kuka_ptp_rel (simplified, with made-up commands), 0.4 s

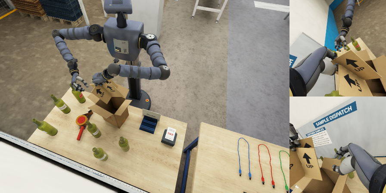R joints 71 79 -94 126 -16 -11 156, 496 -171 480, 21 86 -47, 97 -14 17, 27, tips 15 26 124, 23 67 125, 6 67 125, -10 40 66, -21 39 59. L joints 90 32 -73 97 108 -65 -22, 495 -9 577, 2 -13 -99, -6 99 -13, 0, tips 7 -49 119, 24 -55 126, 8 -59 129, -10 -43 55, -22 -42 50. Torso joints 859. Base. Camera 983 424 1320, -53 -13 -84, -26 96 1

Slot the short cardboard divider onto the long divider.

R: PTP_REL {A1 11.63, A2 -4.49, A3 -10.39, A4 -4.98, A5 14.35, A6 11.30, A7 -0.30}
R: GRIP(26.4)
